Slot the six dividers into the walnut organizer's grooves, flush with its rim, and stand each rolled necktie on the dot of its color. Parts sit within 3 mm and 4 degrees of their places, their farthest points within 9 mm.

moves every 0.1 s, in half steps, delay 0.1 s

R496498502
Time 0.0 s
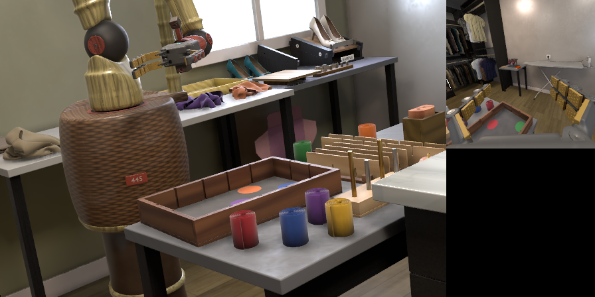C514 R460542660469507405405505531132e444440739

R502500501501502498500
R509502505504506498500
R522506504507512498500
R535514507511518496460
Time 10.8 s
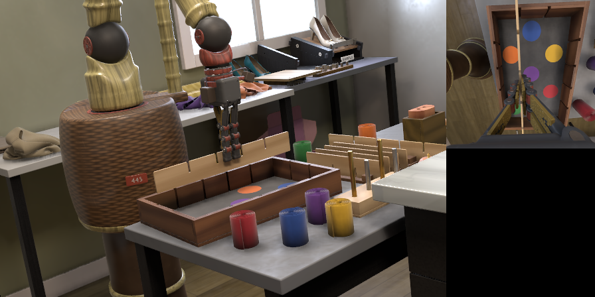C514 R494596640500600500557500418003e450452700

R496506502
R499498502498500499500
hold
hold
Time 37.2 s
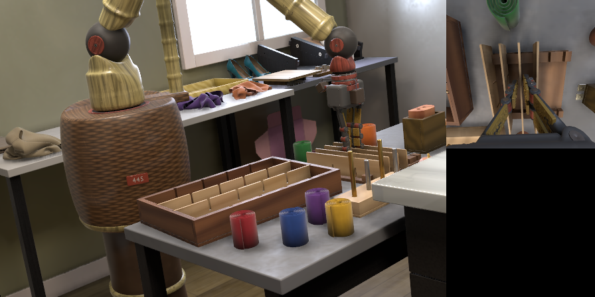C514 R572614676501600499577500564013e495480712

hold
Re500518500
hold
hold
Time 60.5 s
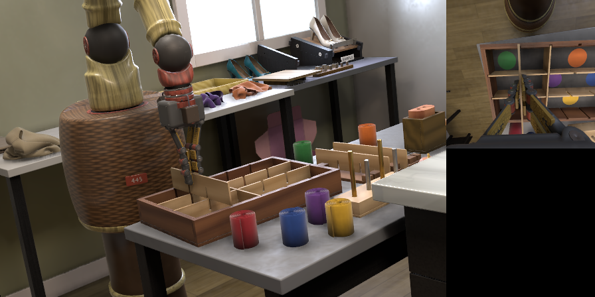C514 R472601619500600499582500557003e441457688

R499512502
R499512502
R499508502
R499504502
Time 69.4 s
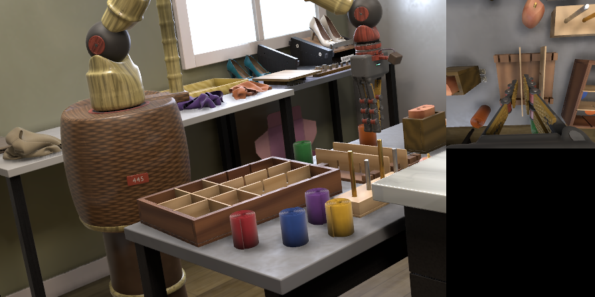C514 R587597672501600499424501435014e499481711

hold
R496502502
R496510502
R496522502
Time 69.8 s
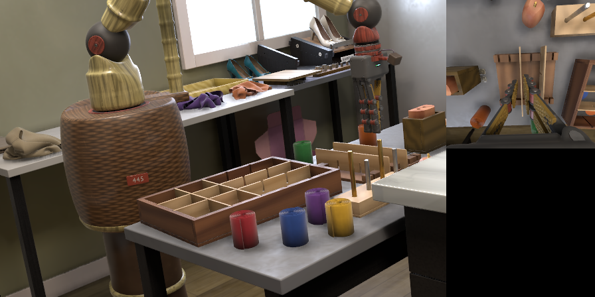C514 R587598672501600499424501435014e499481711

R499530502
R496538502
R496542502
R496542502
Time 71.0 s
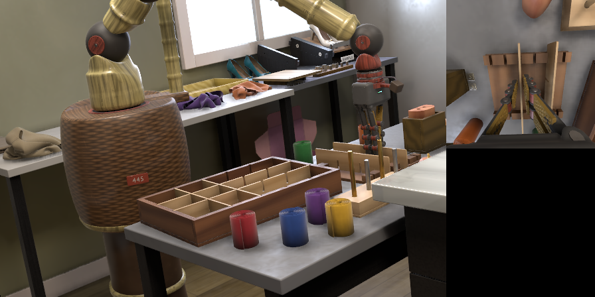C514 R587614672501600500424501436014e503490710

hold
hold
hold
hold
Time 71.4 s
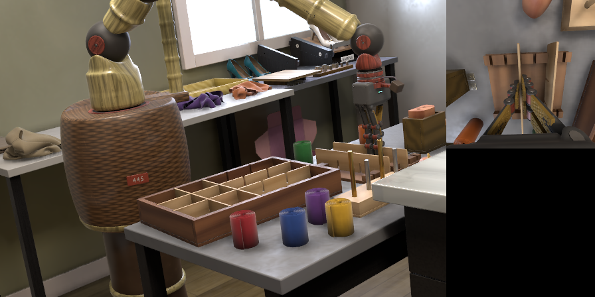C514 R587614672501600500424501436004e503491710

hold
hold
hold
hold
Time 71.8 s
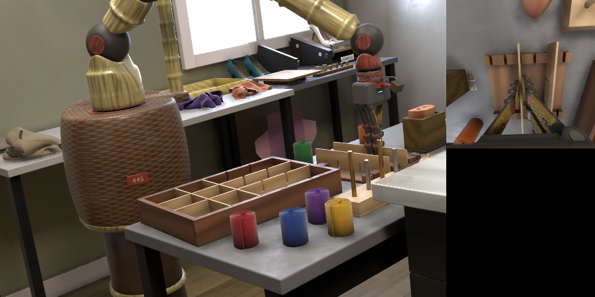C514 R587614672501600500424501436003e503491710

R496482502
R496466502
R496442499498502499500
R490430500500506500500
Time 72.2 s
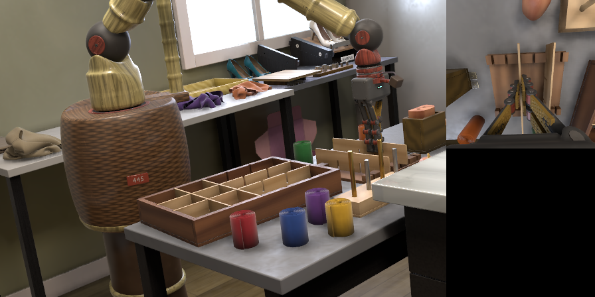C514 R587610672502600499423501436003e502489710

R482432496500516500500
R475448493500524503500
R469466491500532503500
R466478489500536500500
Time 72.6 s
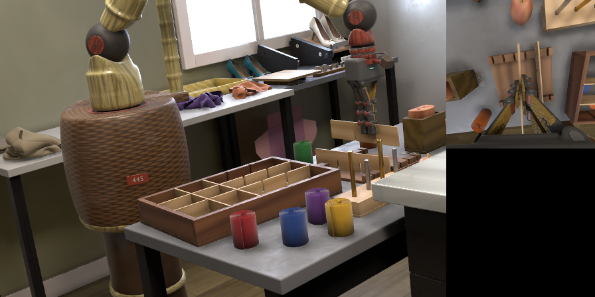C514 R583598671501600499416500446003e498480711

R461486488500540500500
R460488489500540500500
R462492490499538502500
R463492489499538502500
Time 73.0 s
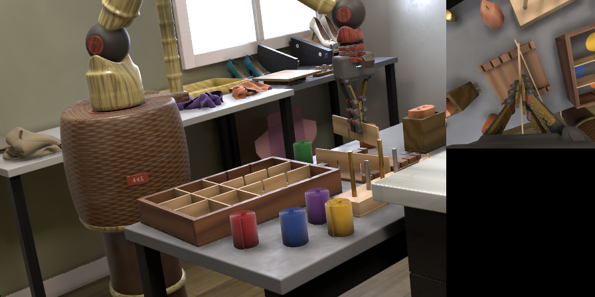C514 R576595668501600499404501473003e493475710

R461496488502540501500
R463494486500540500500
R460496489500538500500
R463494489500538500500
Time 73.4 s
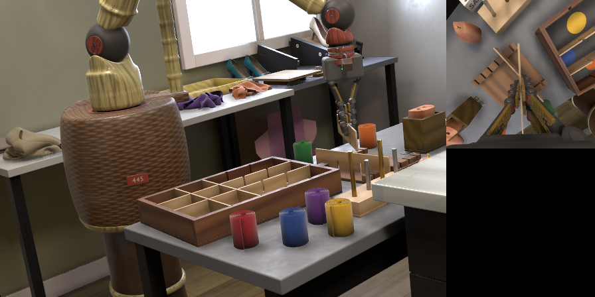C514 R569595665501600499400501501003e489471709

R462496490500538500500
R463494489499538502500
R462494490499540502500
R461494488500540500500
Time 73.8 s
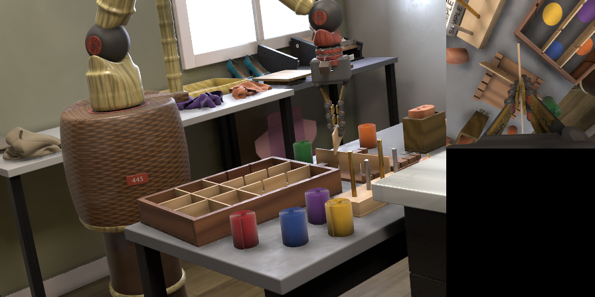C514 R561595662500600499404501529003e485468708

R460496489500538500500
R463496489500538500500
R463494489500538500500
R461494488500540500500
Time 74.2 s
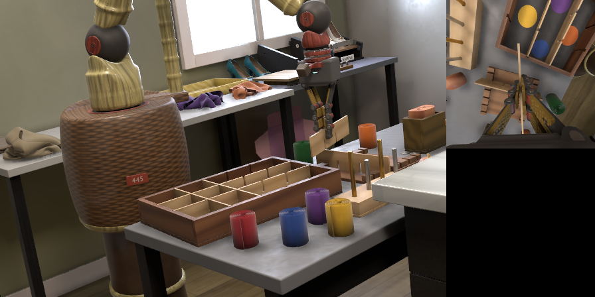C514 R553595660500600499417501556003e481465707

R461494488500540500500
R463496489502538501500
R463496489500538500500
R463496489499538502500
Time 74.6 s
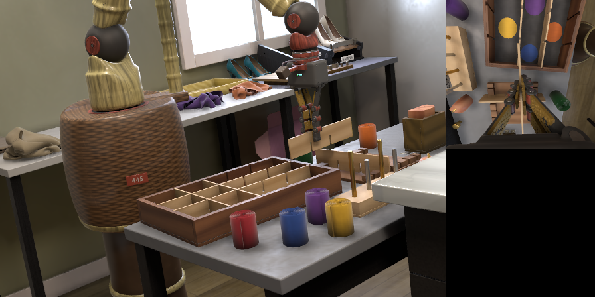C514 R546595657500600500436500577003e477463706

R463494489499540502500
R463494489500540500500
R462496490500538500500
R460496489500538500500
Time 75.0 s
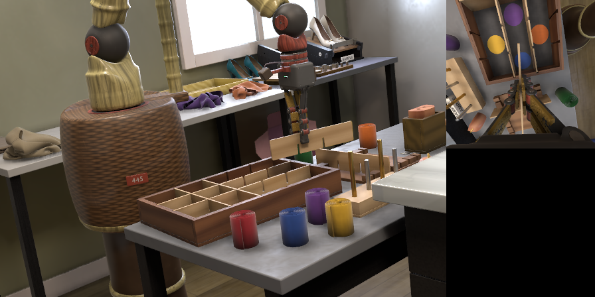C514 R539595654500600500461500592003e473461705

R461494488500538500500
R463494489500538500500
R463496489500540500500
R463496489500540500500
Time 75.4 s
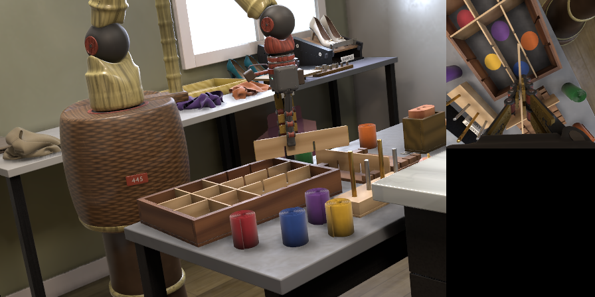C514 R531594651500600500489500599003e469459704

R463494489500538500500
R461496488499538502500
R463496489497540500500
R463496489498540499500
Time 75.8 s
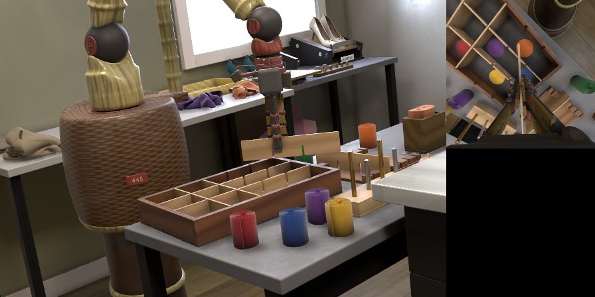C514 R523594648500600500518500598003e465457703

R462494490500538500500
R461494488500538500500
R463494489500538500500
R463496489500540500500
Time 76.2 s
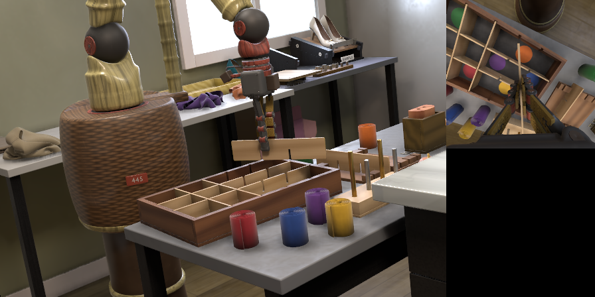C514 R516594645501600499545500589003e461455703

R463496489499540502500
R461496488499538502500
R463496489500538500500
R465500490500536500500
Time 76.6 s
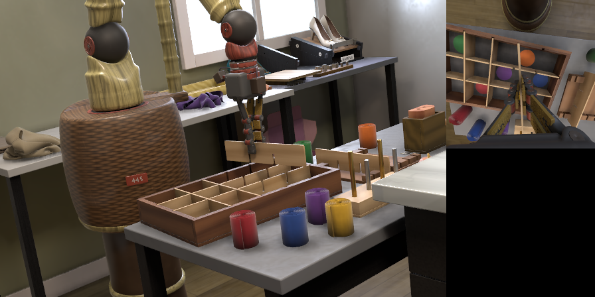C514 R508594643500600499569501573003e457454702

R471508492500530500500
R478516496497522500500
R487518497497512500500
R494516501500504500500
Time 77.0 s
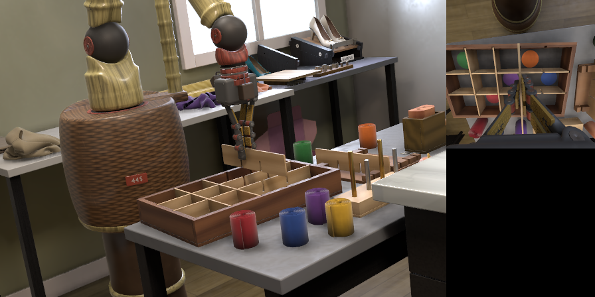C514 R503597641500600499582501558003e455454700

hold
R497500500
hold
hold
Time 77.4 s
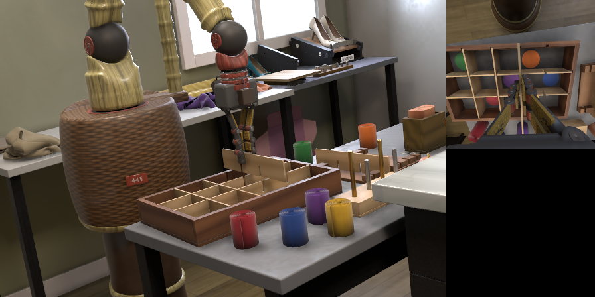C514 R503599641500600499582500557003e455455699

hold
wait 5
R499500502
R499504502
R497506500500502497500
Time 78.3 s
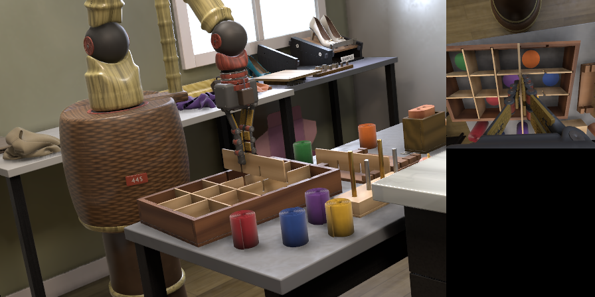C514 R503599641500600499582500557003e455455699

R497508500
R497512500
R499514502
R499514502
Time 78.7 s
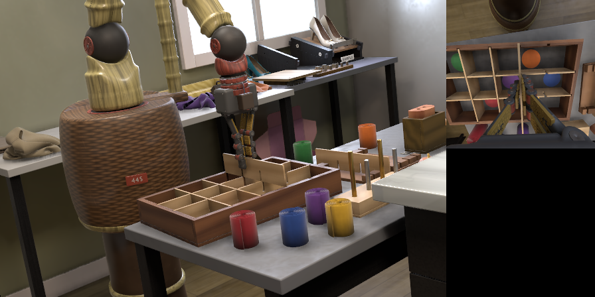C514 R503602640501600499583500556003e456457698

R498512503
R498510503
R498510503
hold
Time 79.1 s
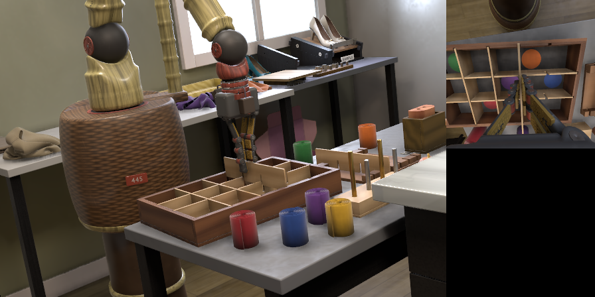C514 R503604640501600499583500556003e457458697

hold
hold
R496498502500500500540
R496498502500500500540
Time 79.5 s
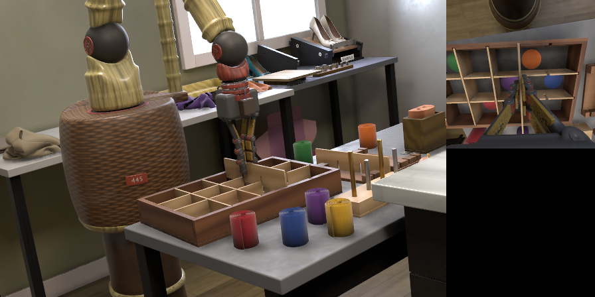C514 R503605640501600499583500556003e457459697

R496496502498500499540
R498494503498500499540
R499494502500496500540
R500494500500490500540
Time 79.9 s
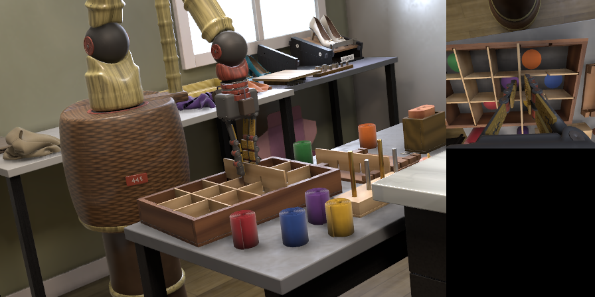C514 R503605641501600499582500557024e457458697

R501492498500482500540
R501490498500476500540
R501488498500468500540
R502488497500464500540
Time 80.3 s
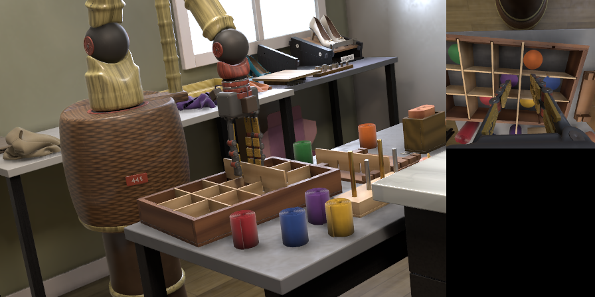C514 R504604640501600499573500568046e457458697

R502486497500462500540
R502488497500462500540
R502488497500462500540
R504488495500462500540
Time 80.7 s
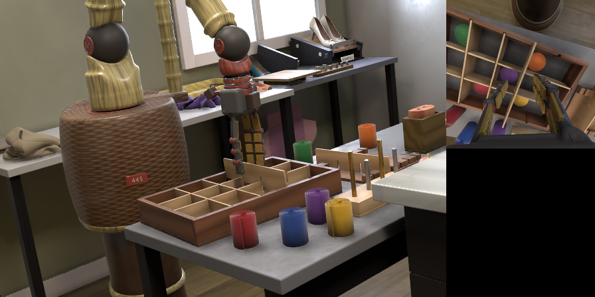C514 R505602639501600499551500586066e457458697

R502486494500462500540
R501488496500462500540
R502488497500464500540
R502488497500464500535
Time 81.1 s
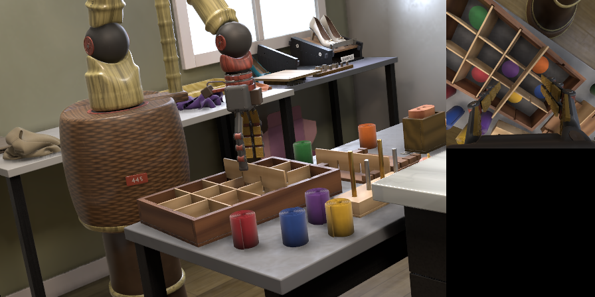C514 R506600638500600500525500597102e457457697

R502488497498462499500
R502488497498462499500
R502490497500462500500
R502492497500462500500
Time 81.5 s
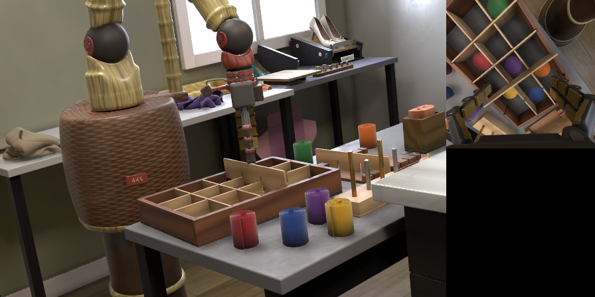C514 R507598637501600499498501600132e457457697

R501498498500464500500
R501500498500464500500
R503502500500464500500
R503502500500464500500
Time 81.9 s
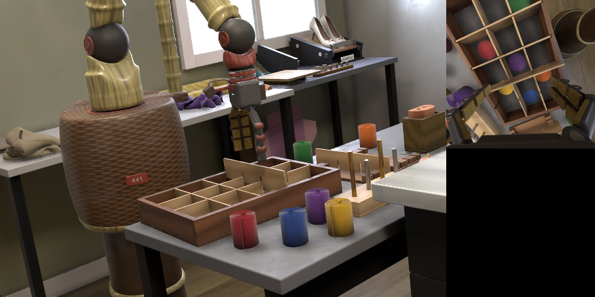C514 R508598636500600499470501595132e458457696

R500506500500470500500
R498508499500478500500
R498514499498488499500
R499516502498494499500
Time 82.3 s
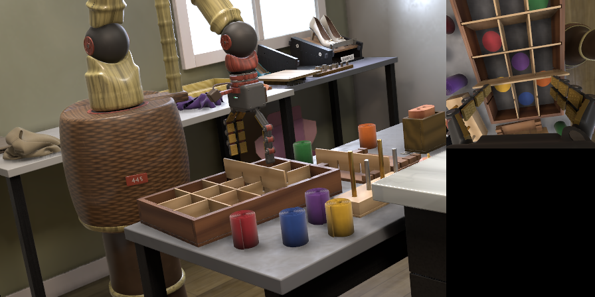C514 R508600636500600499452501587132e459459695

R498518503
R499518502
R497520500
R497524500
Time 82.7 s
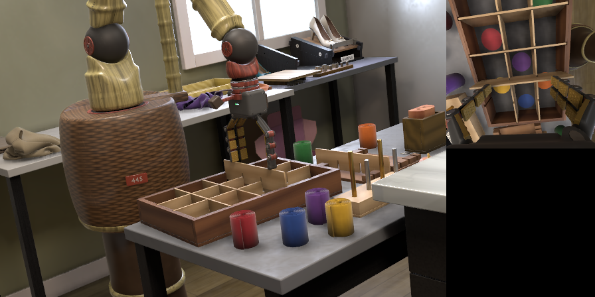C514 R509604636501600499450501587132e460461694

R497526500
R496526502
R495524503
R496522502
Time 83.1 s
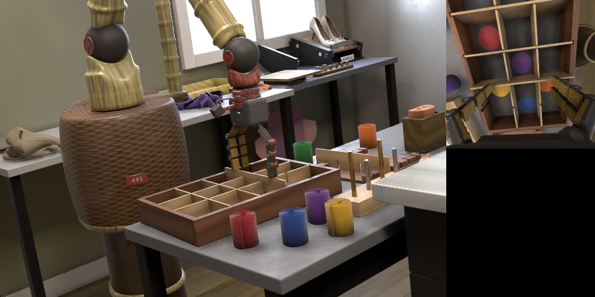C514 R509609635500600499450501587132e462464693

R498522503
R498520503
R496514502
R496516502
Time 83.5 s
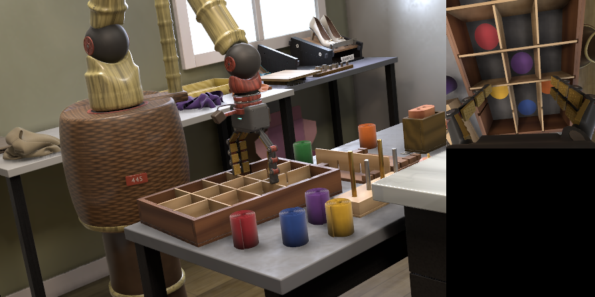C514 R509612635500600499450501587132e463466691

hold
hold
R495504503
R495490503
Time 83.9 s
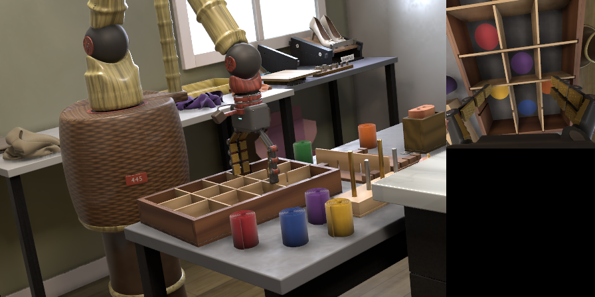C514 R509612635500600499450501587132e463466691

R499466507500504497500
R505444509500508497460
R518438516500516500460
R527452524502522501460
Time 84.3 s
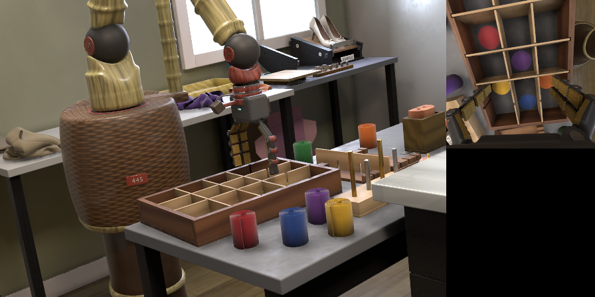C514 R510605636501600499454501589132e461462694

R542472528500530500500
R549488531500534500500
R553494533500536500460
R551492535501538498460
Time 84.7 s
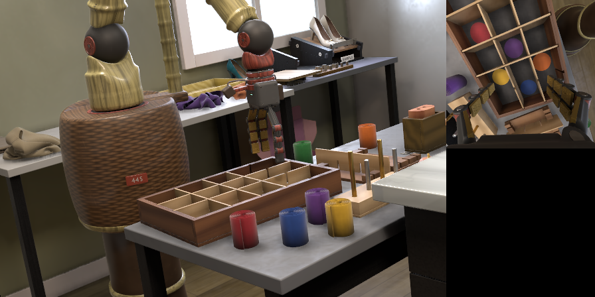C514 R519601642500600499475501597116e464460698

R549492535501538498460
R549492535501538498460
R551492535500538500460
R551494535498538499460
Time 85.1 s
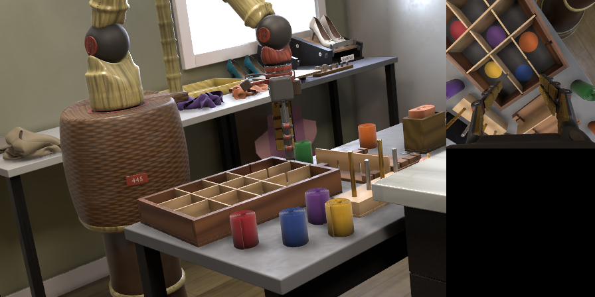C514 R531600650500600500503500600088e469460701

R551494535500538497460
R551492535501538498460
R551492535501536498460
R551494535501536498460
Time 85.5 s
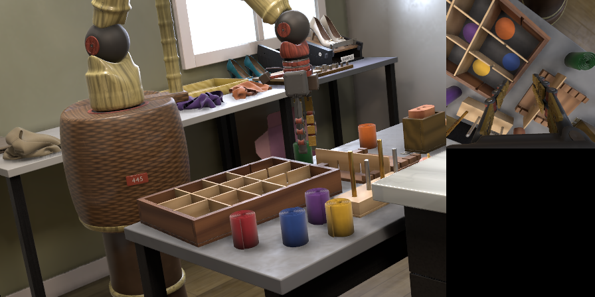C514 R542599657500600499531500595054e475462705

R550494534500538500464
R551492535498538499500
R551492535500538497500
R549492535500538497500
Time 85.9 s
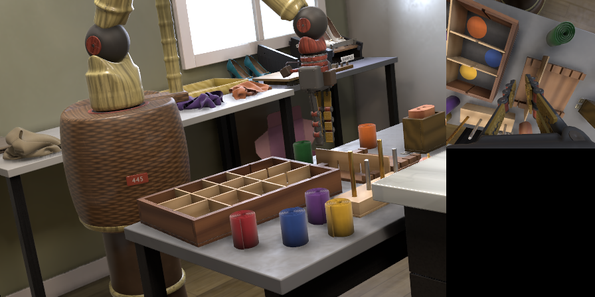C514 R554598664501600499556500583018e481464708

R544494532501534498500
R537494527500528500500
R526494518498520499500
R516496512500514497500
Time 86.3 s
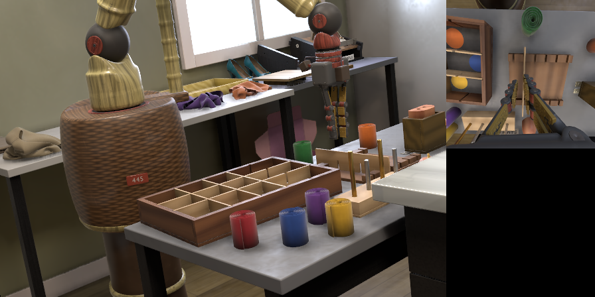C514 R564598670501600499574500568014e486467711

R505496507e503530502
Re502528501
R496494502500500500500
hold
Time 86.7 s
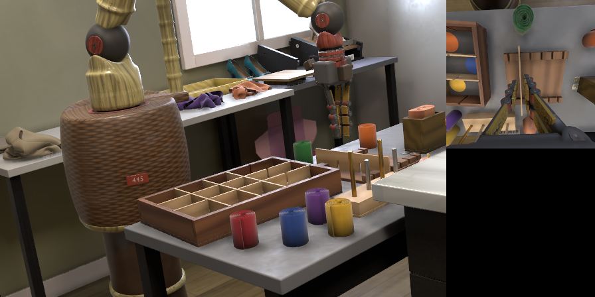C514 R565598671502600499577499564014e486468712

hold
hold
hold
R497502500
R497508500
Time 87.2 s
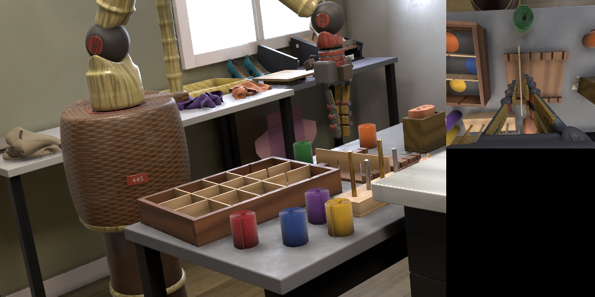C514 R565597671501600499577500564014e486469712

R497520500
R499530502
R496540502
R497542500
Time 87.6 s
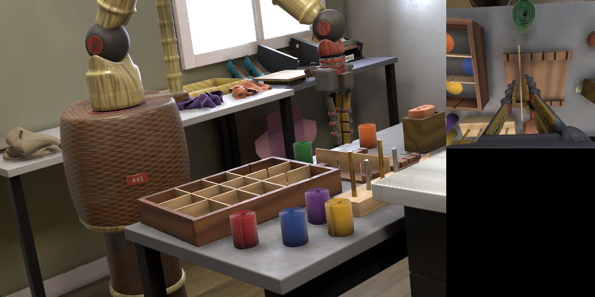C514 R565603671501600499577500564014e488471711

R497542500
R496538502
R498526503
R498514503
